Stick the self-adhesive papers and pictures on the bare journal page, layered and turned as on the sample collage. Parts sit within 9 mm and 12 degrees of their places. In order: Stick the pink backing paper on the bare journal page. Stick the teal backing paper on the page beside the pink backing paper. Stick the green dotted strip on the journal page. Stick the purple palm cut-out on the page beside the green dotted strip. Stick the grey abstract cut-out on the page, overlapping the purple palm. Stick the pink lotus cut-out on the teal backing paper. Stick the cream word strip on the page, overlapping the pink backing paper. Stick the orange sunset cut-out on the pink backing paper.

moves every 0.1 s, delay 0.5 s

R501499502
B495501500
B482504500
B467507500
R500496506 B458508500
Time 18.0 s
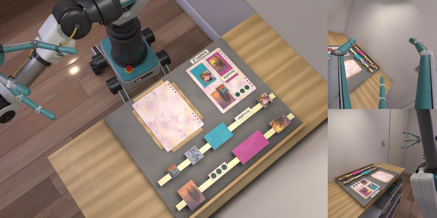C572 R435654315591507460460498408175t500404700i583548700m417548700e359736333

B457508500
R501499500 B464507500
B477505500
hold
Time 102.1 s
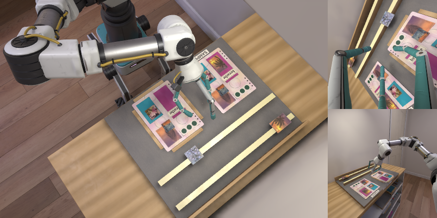C572 R533731325535580452452560564079t500454699i539523699m460523700e423657335

R564499492e554520518
R564499492e555523522
R563499492
R560499493
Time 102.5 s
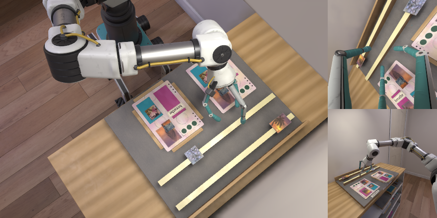C572 R556731321535580452452560564079t500454699i540523700m460523700e444660338

R546502495
R530505496
R514504498
R506503500
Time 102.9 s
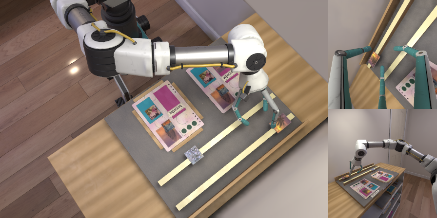C572 R578731317535580452451559564079t500454699i540523700m460523700e464666345

hold
hold
hold
R499499501
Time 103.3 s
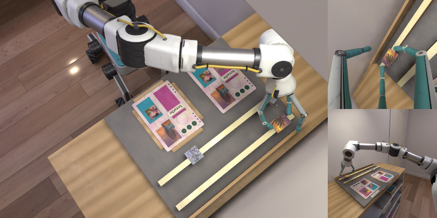C572 R596732314535580452452559564079t500454699i540523700m460523700e481674354

hold
R499500501
R499504502
R499509502
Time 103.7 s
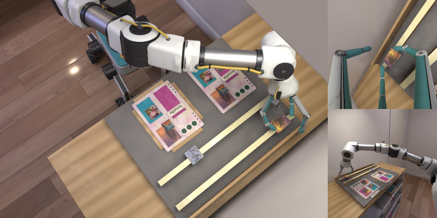C572 R598733314536580451452560564079t500454699i540523700m460523700e482675355

R499512502
R500511502t500503500i498498500m503499500
R499508502t500508500i493496500m507496500
R499504502t500512500i490494500m511494500
R499503502t500512500i489495500m511495500
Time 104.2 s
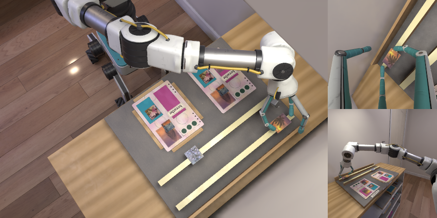C572 R597734314536580451452560564079t500454699i540523700m460523700e482675354

R499502502t500502500i496499500m504499500
R499502502500500500500t500501499i493498498m508498498
Rt500500499
hold
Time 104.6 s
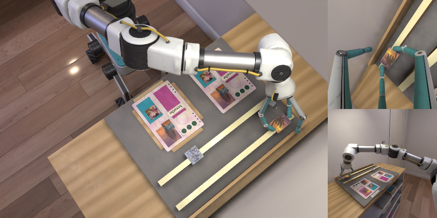C572 R597738314536580451452560564068t500460699i536520700m464519700e482676354

R499501501i493500499m508500499
hold
hold
hold
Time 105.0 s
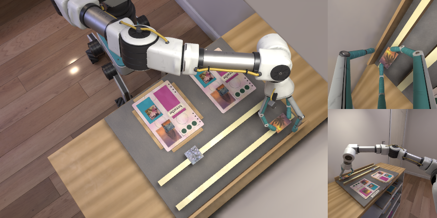C572 R597738315536580452452560564059t500467699i533515699m466515699e481676353

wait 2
R500499501
R499496501
R498488502
R494480503500502500500
R481481507500509500500
R467490511500516500500
R457497513499521500500
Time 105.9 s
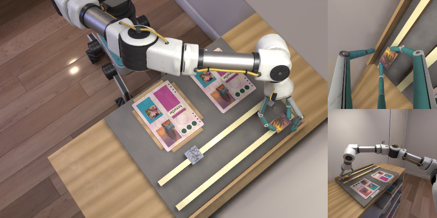C572 R597738315536580452452560564058t500467698i533514699m466514699e481676353

R452499514499523500500
R451500514500523500500
R451500514501523501500
R451500513501524501500
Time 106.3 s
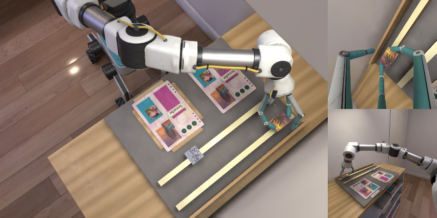C572 R594734315534580451454560566058t500467698i534516699m467515699e479673353

R452500514500524501500e493487502
R452499513500524501500
R452499514500523501500
R452500513500524501500
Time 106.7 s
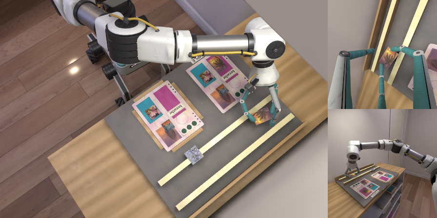C572 R577733320521579443473561575058t500467698i534516699m467515699e474665352

R452501512500524501500
R452500512500524500500
R451499513500523500500
R451500512500523500500
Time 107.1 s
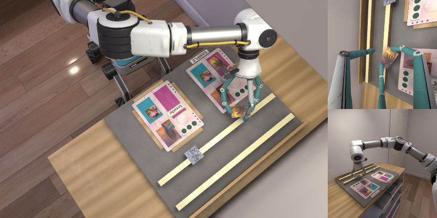C572 R559733324504579439496561579058t500467698i534516699m467515699e469659352

R451500512501523501500e487496494
R452500512501524501500e485490498
R452499511500524501500e486486502
R452499512500524501500e484489499
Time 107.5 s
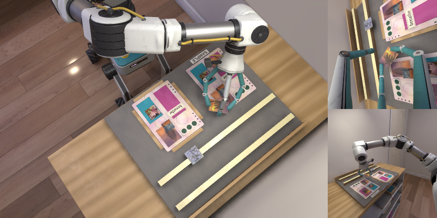C572 R541734329486579441519561577058t500467698i534516699m467515699e465656351

R452500511500523500500
R454503510501522500500
R458506509501520500500
R471511507500514501500
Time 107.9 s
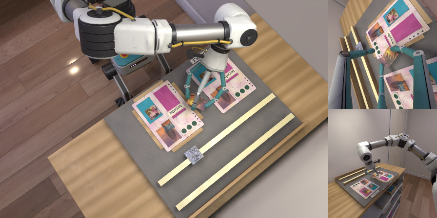C572 R522734333471580447540560569058t500467698i534516699m467515699e460653350

R484515505500508501500
R495513503
hold
hold
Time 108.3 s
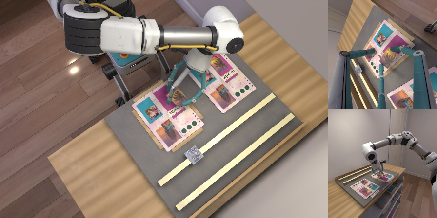C572 R504735338457580457558560555058t500467698i534516699m467515699e452650348

R500499501
hold
hold
hold
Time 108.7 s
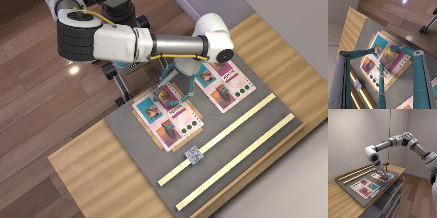C572 R496740340452580464564560547058t500467698i534516699m467515699e449652346

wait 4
R501502502
R501506502500501500500
R501508502
R501507501
R500503501t500497501i496501500m504501500
R499500500t500492501i501504500m499504500
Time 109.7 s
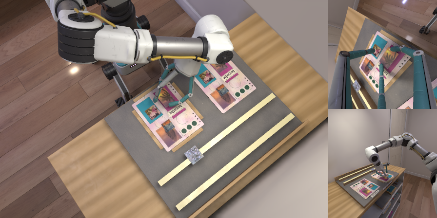C572 R496740340452580464564560547058t500467698i534516699m467515699e449652345

R499498500t500489501i505506500m495506500
R499498500t500491500i505506500m494506500
R499498500i506505500m494505500
Ri505505501m495504501
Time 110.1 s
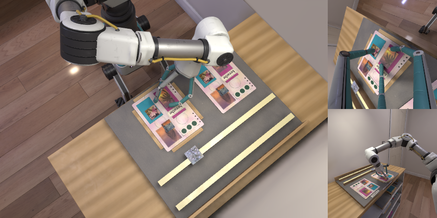C572 R496742340451580464564560547058t500467698i534516699m467515699e450653345

Rm496504501
hold
hold
R500497502m498503500
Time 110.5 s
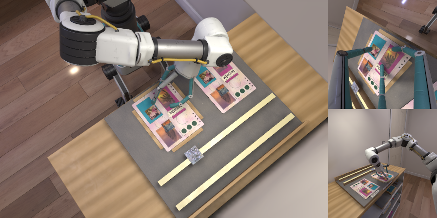C572 R496743340451580464564560547071t500457699i536520699m464520699e450653345

R501494502t500503500i499501500m501501500
Rt500508500i493496500m508496500
R502496503t500512500i490494500m510494500
R502499503t500505500i490494500m510494500
Rt500509499i489493498m511493498
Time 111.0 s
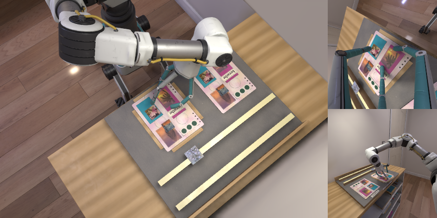C572 R495742339451580464564560547077t500455699i539522699m461522700e450653345

R502500502t500502500i499499500m501499500
R501500502t500507499i492495498m508495498
R501502503t500499501i502502501m497501501
R501504503
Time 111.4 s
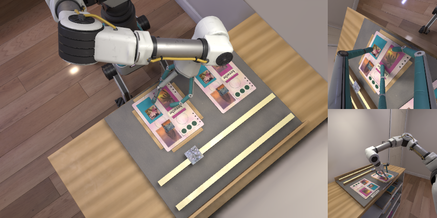C572 R496741340451580464564560547064t500463699i533520700m467520700e450652345

R501507502
R501507501t500499500
R501505501i501501500m500501500
R500504500
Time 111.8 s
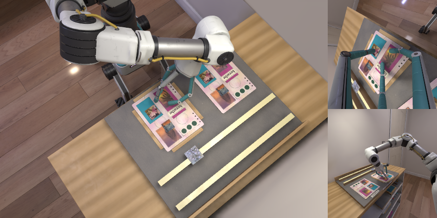C572 R496741340451580464564560547048t500469699i526515699m474515699e450653345

Ri502504501m500504501
Rm499505501
Ri502506502m499506502
Ri502507502m499507502
